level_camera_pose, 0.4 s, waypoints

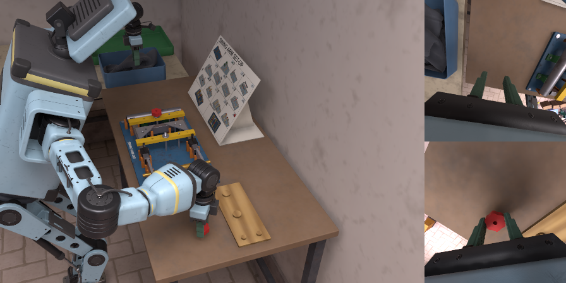R -11 1003 917, 0 100 0, 25 0 97, 40. L -309 855 1726, -1 100 0, 33 0 -94, 36. Base. Camera 1036, 1 60 80, 100 -2 0
R497751479500600500525500597040 L423714682499600500533500406036 B500500500

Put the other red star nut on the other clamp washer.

R494728488501600500512500599030 L423714681500600500533500406036 B500499500
